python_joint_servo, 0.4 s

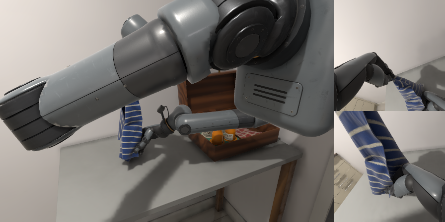R joints 20 6 -54 78 15 -31 85, 511 189 84, -14 82 -56, 97 0 -25, 0, tips 15 42 124, 24 50 125, 6 50 125, -13 48 120. L joints 30 62 -38 133 25 -82 69, 553 181 338, 18 0 -98, -98 -8 -18, 0, tips 14 -46 122, 24 -50 125, 6 -52 123, -13 -47 121. Torso joints 785. Camera -134 461 537, 77 -50 -40, -56 -83 -3
right.servo_j([0.344, 0.097, -0.947, 1.367, 0.269, -0.544, 1.478])
right.gripper.move(0.000)
right.move_thumb(0.015, 0.042, 0.124)
right.move_index(0.024, 0.050, 0.125)
right.move_middle(0.006, 0.050, 0.125)
right.move_ring(-0.013, 0.048, 0.120)
left.servo_j([0.518, 1.080, -0.655, 2.323, 0.440, -1.429, 1.198])
left.gripper.move(0.000)
left.move_thumb(0.014, -0.046, 0.122)
left.move_index(0.024, -0.050, 0.125)
left.move_middle(0.006, -0.052, 0.123)
left.move_ring(-0.013, -0.047, 0.121)
torso.move(0.785)

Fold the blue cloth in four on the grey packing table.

right.move_thumb(0.023, 0.083, 0.100)
right.move_index(0.022, 0.024, 0.111)
right.move_middle(0.006, 0.036, 0.118)
right.move_ring(-0.012, 0.048, 0.120)
left.move_thumb(0.023, -0.080, 0.101)
left.move_index(0.022, -0.025, 0.111)
left.move_middle(0.006, -0.042, 0.118)
left.move_ring(-0.013, -0.048, 0.120)
